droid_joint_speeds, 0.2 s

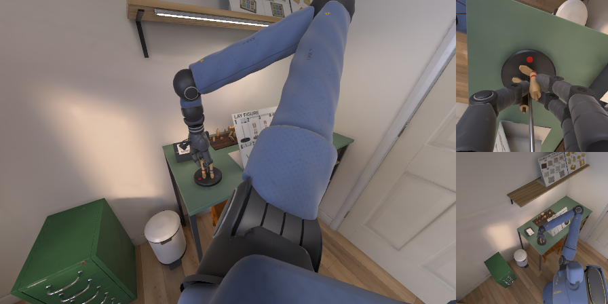R joints 20 128 -23 139 -68 17 159, 368 -600 94, -1 -13 -99, 86 -50 6, 5, tips 0 -14 176, 15 15 177, -15 12 177. Torso joints 581. Base. Head -72 32. Camera 80 -93 518, 26 -80 -53, -95 -31 0

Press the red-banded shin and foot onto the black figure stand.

[-0.01, -0.02, -0.02, 0.00, 0.00, -0.03, 0.00, 1.00, 0.000, 0.000, 0.000, 0.000, 0.000, 0.000, 0.000, 0.000, 0.000, 0.000, 0.000, 0.000, 0.00, 0.00, 0.00]
